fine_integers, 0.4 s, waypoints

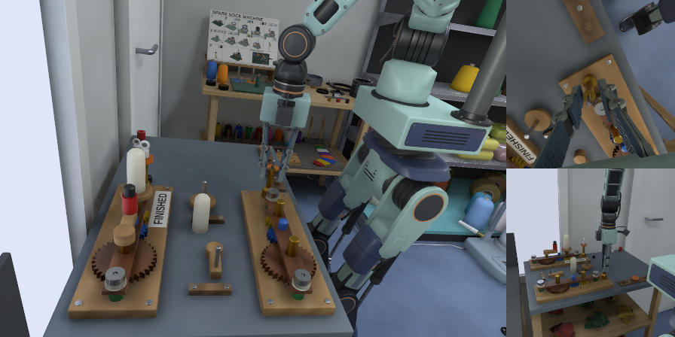R 379 152 92, 0 -1 -100, -97 24 0, 27. Base. Camera 572 824 447, -19 -87 -46, -98 14 15
37884,15227,9193,19375,-24656,34,2680,0,0,0

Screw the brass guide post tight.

37895,15282,9200,28261,-13706,-36,2681,-25,8,-1
